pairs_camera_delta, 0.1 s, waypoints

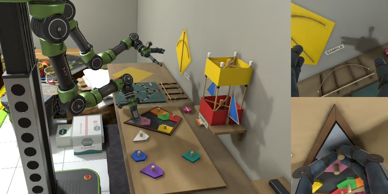R -54 124 1580, 21 79 58, -25 -53 81, 3, tips 0 -12 144, 12 9 146, -12 8 146. L 112 -276 1865, 93 34 17, -15 73 -67, 126, tips 0 75 145, 12 -74 147, -12 -74 147. Base. Camera 866, 3 -89 -45

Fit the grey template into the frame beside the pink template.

R: position x=-3 y=+1 z=+1 rotation rx=-0.8 ry=-0.1 rz=+0.1 grip=-3 thumb thumb_x=+0 thumb_y=+5 thumb_z=-2 index index_x=+0 index_y=-6 index_z=-2 middle middle_x=+0 middle_y=-4 middle_z=-1 | L: position x=+0 y=+0 z=-1 rotation rx=+0.1 ry=+0.0 rz=+0.0 | base forward=+0 left=+0 turn_left=+0.0
